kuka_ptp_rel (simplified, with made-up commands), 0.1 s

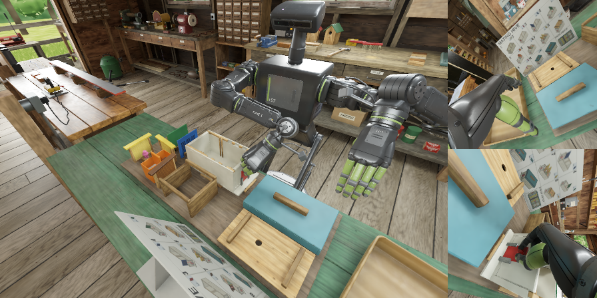R joints 95 -11 -98 81 61 -108 78, 457 64 86, -6 -51 -86, 100 -2 -5, 1, tips 15 35 124, 16 57 125, 7 45 63, -10 43 56, -22 42 51. L joints 100 76 -70 111 -98 87 -147, 451 365 252, 0 0 -100, -100 1 0, 96, tips 15 12 123, 21 -106 124, 4 -106 125, -13 -107 122, -28 -104 102. Torso joints 349. Base. Camera 917 359 646, -58 -51 -63, -64 77 -4

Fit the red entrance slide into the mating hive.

R: PTP_REL {A1 -0.15, A2 0.03, A3 0.01, A4 0.00, A5 -0.15, A6 -0.01, A7 -0.01}
R: GRIP(0.0)
